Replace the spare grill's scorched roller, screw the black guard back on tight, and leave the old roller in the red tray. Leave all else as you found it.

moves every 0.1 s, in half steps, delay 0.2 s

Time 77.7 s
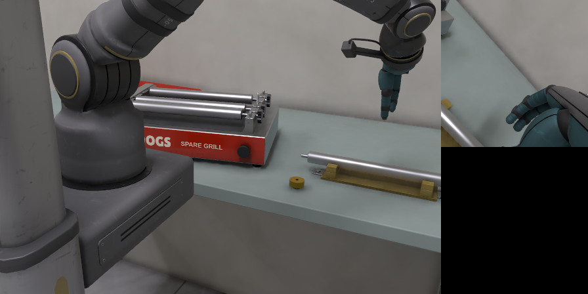C521 R575555453502600506540494591031t513518605i518561605m503562605e499490390

hold
hold
hold
R500510503
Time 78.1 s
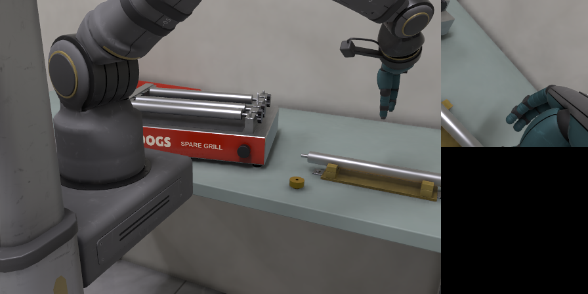C521 R575555453502600505540494591031t513518605i518561605m503562605e499490390

R501522502
R500548500
R500568500
R500582500
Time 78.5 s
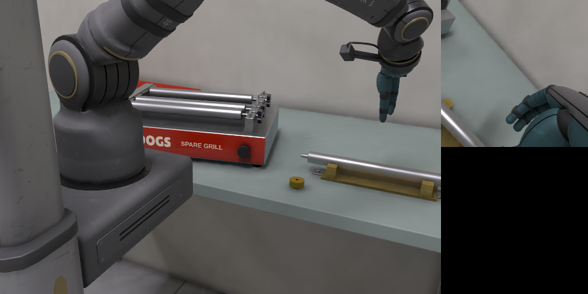C521 R575558453502600505540494591031t513518605i518561605m503562605e499491390

R501582502
R500568503498500501500
R498548501
R498524501
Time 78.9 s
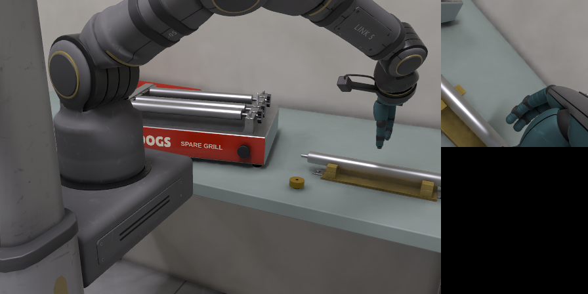C521 R575571453502600506540494591031t513518605i518561605m503562605e503496389

hold
hold
hold
R503504508
R509512516
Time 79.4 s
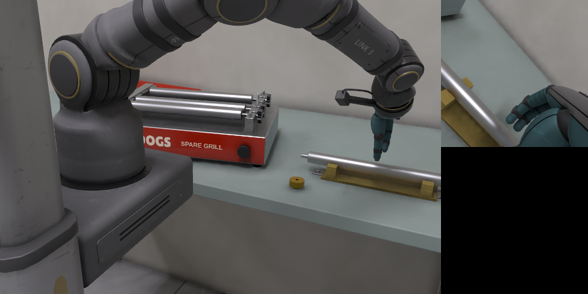C521 R574576453502600505540495591031t513518605i518561605m503562605e504499389

R516524531499502498500
R520534540
R519542538
R513544528500502500500
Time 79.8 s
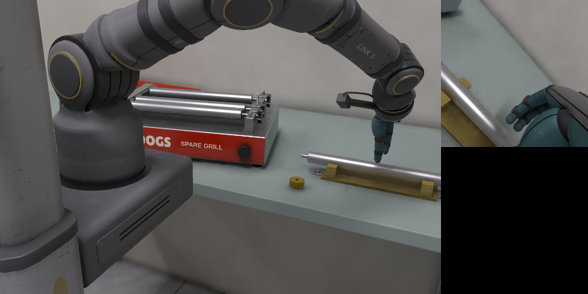C521 R576578456502600505540495591031t513518605i518561605m503562605e506500391

R506540515
R502532506
R501522502
Rt500503500i500497500m500497500
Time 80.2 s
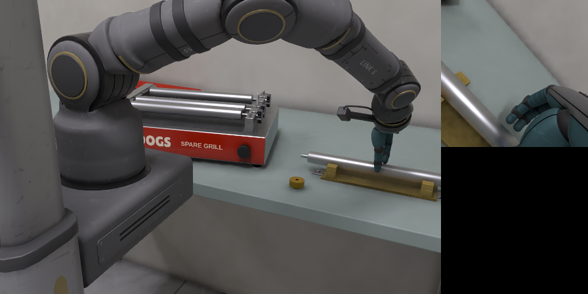C521 R578586461502600505541495591031t513518605i518561605m503562605e510505395

R501506502t500506500i500494500m500495500
R500504500m500495500
R500504500t500505500i500494500m500495500
Rt500501500i500499500m500499500
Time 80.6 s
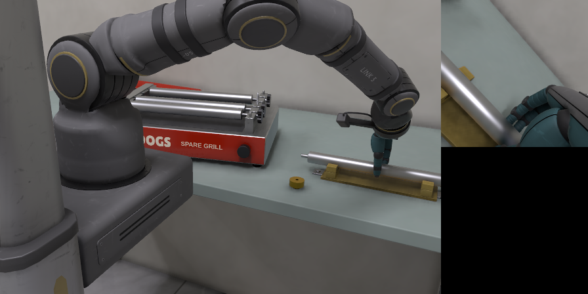C521 R578588461502600505541495591025t513521605i518557606m503558605e511507395

Rt501515495i499489496m500496498
Rt503529488i499481492m500491496
Rt504533485i499478491m500489496
R500498503t503530486m500490496
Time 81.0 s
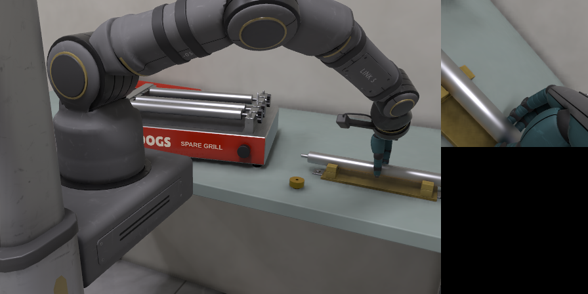C521 R578589460502600505541495591020t513523604i518555605m503556605e511507395

R500488503
R500476503t503528488i498480492
R500458503t503526489i498481493m501491497
R500444500t502524491i498483494m501492497
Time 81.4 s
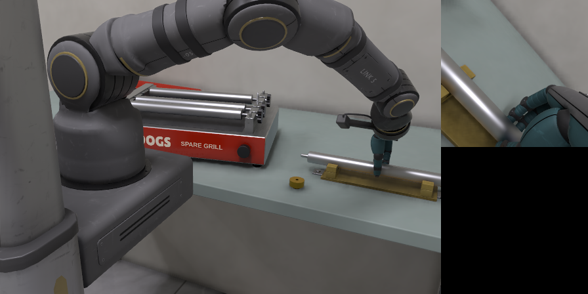C521 R578588460502600504541495591018t513525604i519555605m503555605e511507395

R498418501t502522492i498485495m501493498
R498396501t502519493i498486495
R495378504t502518494i498487496m500494498
R486374508t502517495i499487496
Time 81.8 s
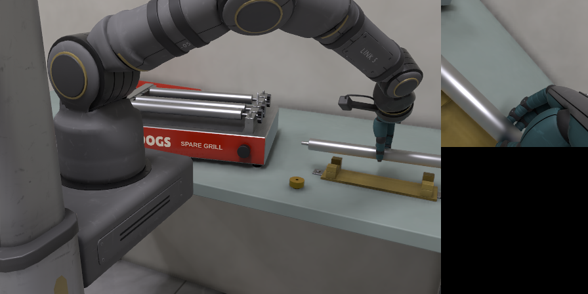C521 R579578461502600505541495591019t513524604i519555605m504556605e509502395

R464392522500498500500t502516495i499488496
R439416539500496500500
R414450555500494500500m500495498e454448505
R397476566500494500500
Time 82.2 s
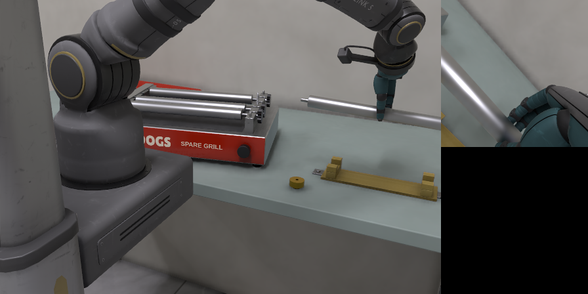C521 R575558463502600505541495591019t513523604i518555605m504556605e503492396

R387492573500492500500t502519494i499487496m500494498
R384498575500492500500t502520493i499486495
R384498575500492500500
R385500574501492502500m500494497
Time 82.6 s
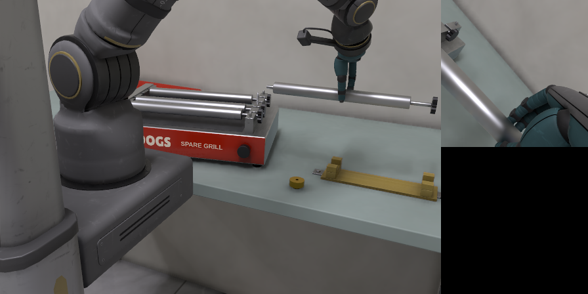C521 R557554474503600505537495593019t513524604i518555605m504555605e494482398

R385498574501492502500
R385498574501492502500
R383498574500492500500
R383498574500492500500t502522492i500485495m501493498
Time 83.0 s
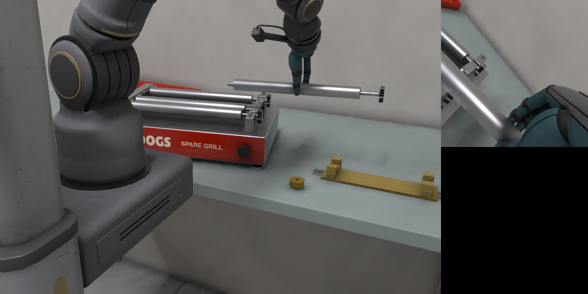C521 R537554487502600505533494594019t513524604i517555605m503555605e486475403

R383498574500492500500
R385498574500492500500
R385498574500492500500m500493497
R387496573501492502500
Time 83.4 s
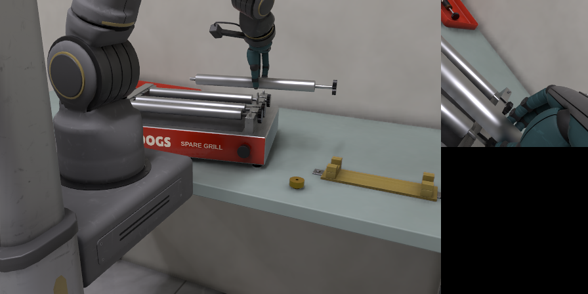C521 R516554500502600505529495596019t513524604i519554605m504556605e478470411

R390498570501492502500t502520493i498486495
R399504566501492502500
R421522552
R447540535500496500500
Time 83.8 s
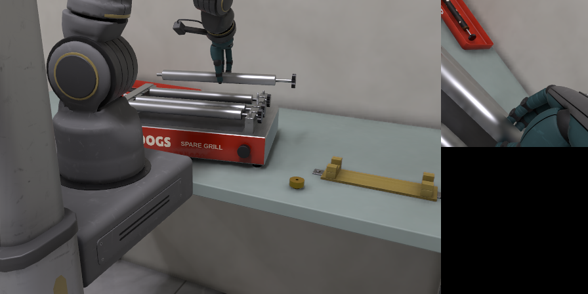C521 R496554512502600505524495597019t512524604i518554605m504555605e470468420

R472548519
R487544510
R495526504
hold
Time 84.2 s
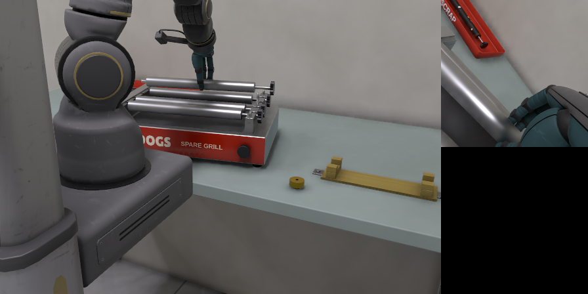C521 R488561518502600505522495597019t513524604i517554605m504555605e468468428

R500500500
hold
hold
hold
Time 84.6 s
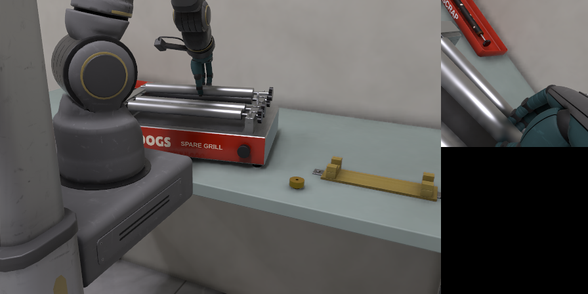C521 R487564518502600505522495597019t513524604i517554605m504555605e469469430

hold
R502496499
hold
hold
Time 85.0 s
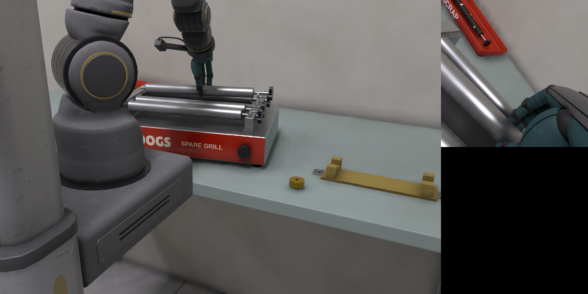C521 R487564518502600505522495597019t513524604i517554605m504555605e469469430

hold
R502506499
R500514497500500503500
R499522498
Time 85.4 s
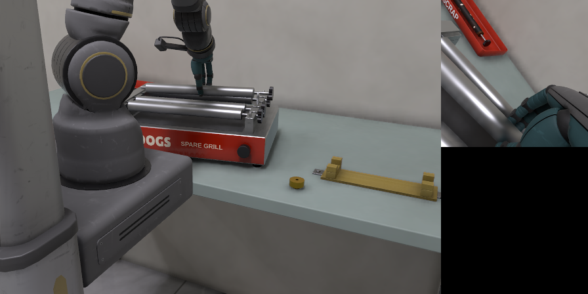C521 R487564518502600505522495597019t513524604i517554605m504555605e469469430

R500522500501500504500
R501516504
R502508509
R503506510m500494498
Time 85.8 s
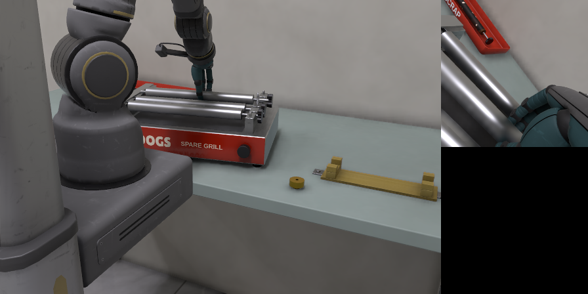C521 R487568518500600505522495597019t513524604i517554605m504555605e470470432

R503508510
R503512508
R501508502
hold
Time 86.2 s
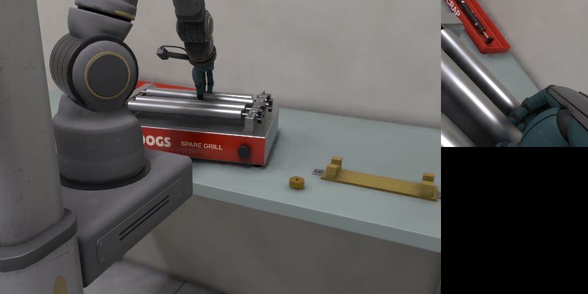C521 R487569519500600505522495597019t512524604i517554605m504555605e471471434

hold
hold
hold
hold
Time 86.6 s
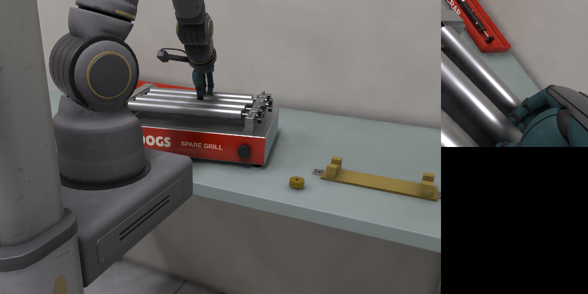C521 R487570519500600506522495597019t512524604i517554605m503555605e472471435

R496498501
R490498503
R485498504
R482500503t502515496i500490497m500496499
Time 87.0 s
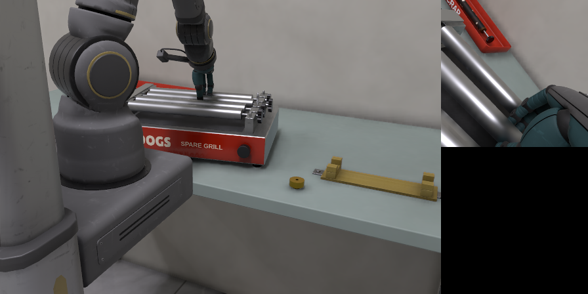C521 R487571519500600506522495597019t512524604i517554605m503555605e471471435

R488500504498500501500t501505499i500496499m500499500
R494498502496500501500t500499500i500501500m500501500
Rt500499500i500501500m500501500
Rt500498500i500502500m500502500
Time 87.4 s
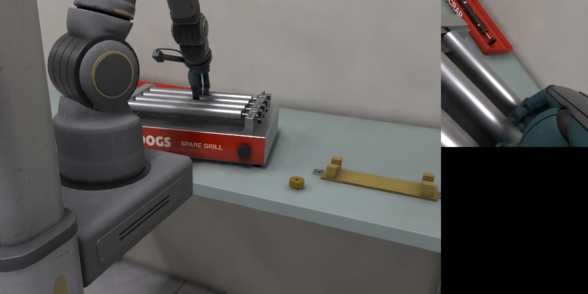C521 R485571520499600505522495597020t512523604i517555605m503555605e469471436

R500492500t500498500i500502500m500503500
R500480500t500498500i500502500m500504500
R500464500m501504500
R502454499
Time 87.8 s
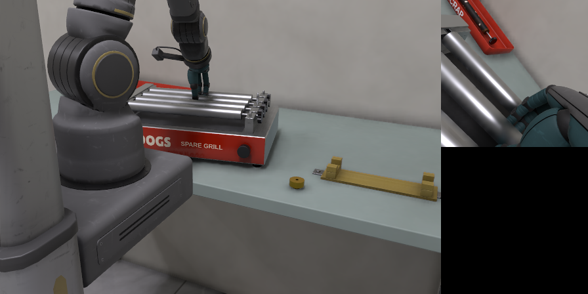C521 R485570520499600504522496597024t512521604i517558606m503557605e469471436

R502456499i500501500m501500500
R500464500m500499500
R501478502
hold
